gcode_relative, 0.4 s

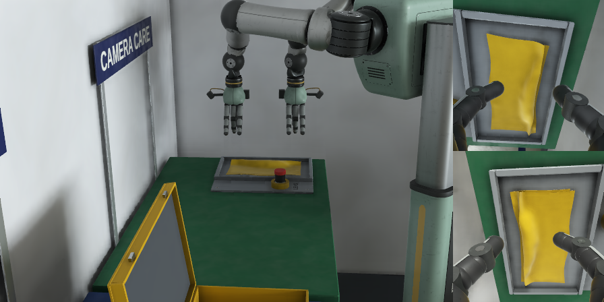R 481 18 167, 3 -2 -100, -72 69 -4, 50, tips 0 -35 145, 23 103 129, 0 33 147, -23 102 129. L 629 172 167, 1 -2 -100, 72 -70 2, 50, tips 0 35 145, 23 -96 135, 0 -33 146, -23 -98 133. Base. Camera -995 1509 792, 74 -59 -32, -63 -78 -2

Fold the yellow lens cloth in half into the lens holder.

M2
